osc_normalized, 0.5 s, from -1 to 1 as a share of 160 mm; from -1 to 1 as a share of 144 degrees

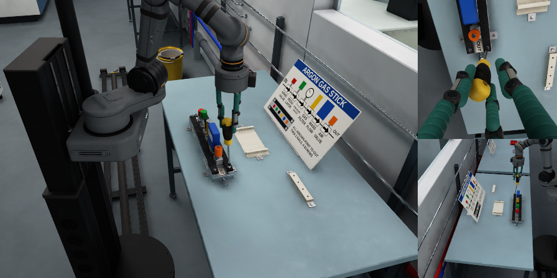R 445 20 224, 1 -1 -100, 63 77 0, 37. Base. Camera 384 -911 846, -1 81 -59, 100 1 0

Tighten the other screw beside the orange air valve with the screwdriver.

[-0.012, -0.007, 0.003, -0.004, 0.002, 0.443, 0.56, 0.000, 0.000, 0.000]
